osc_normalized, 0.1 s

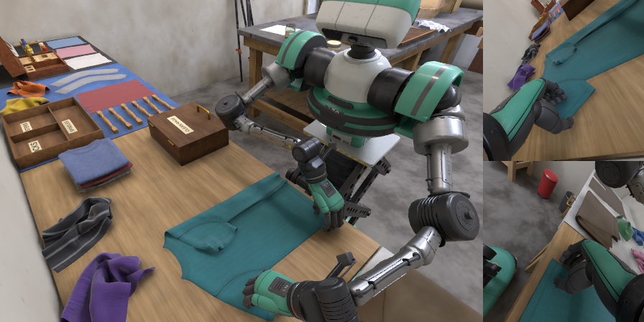R 305 142 16, -2 -7 -100, 1 100 -7, 34, tips 15 22 124, 21 70 125, 4 72 125, -12 73 122, -28 74 109. L 600 208 23, 0 -8 -100, -17 98 -8, 40, tips 15 -20 124, 21 -74 125, 4 -74 126, -12 -74 122, -28 -77 109. Base. Camera 827 369 641, -51 -59 -63, -75 66 0

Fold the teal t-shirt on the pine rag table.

[0.000, 0.001, -0.002, 0.000, 0.000, 0.000, 0.26, 0.000, 0.000, 0.000, 0.000, 0.000, 0.000, 0.000, 0.000, 0.000, 0.000, 0.000, 0.000, 0.000, 0.000, 0.000, 0.000, 0.000, -0.009, 0.000, 0.000, 0.000, 0.17, 0.000, 0.000, 0.000, 0.000, 0.000, 0.000, 0.000, 0.000, 0.000, 0.000, 0.000, 0.000, 0.000, 0.000, 0.000, 0.000, 0.000, 0.000]
